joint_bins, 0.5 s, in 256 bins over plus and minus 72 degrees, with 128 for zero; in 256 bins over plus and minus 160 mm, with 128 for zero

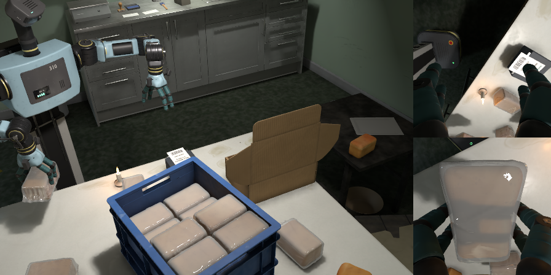R joints 88 69 -89 117 92 -90 5, 411 -269 182, -5 4 -100, 73 68 -2, 76, tips 19 -44 131, 19 48 131, -19 47 131, -19 -46 131. L joints 79 66 -66 106 94 -100 -136, 456 289 253, 1 -10 -99, 100 7 0, 112, tips 18 66 131, 19 -66 131, -19 -66 131, -19 66 131. Torso joints 723. Base. Camera 1602 -653 1064, -56 60 -57, 76 65 -6

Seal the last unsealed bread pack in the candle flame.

129 88 127 126 131 131 147 139 128 128 128 128 128 128 128 128 128 128 128 128 128 128 128 128 128 128 128 255 128 128 128 128 128 128 128 128 128 128 128 128 128 128 128 128
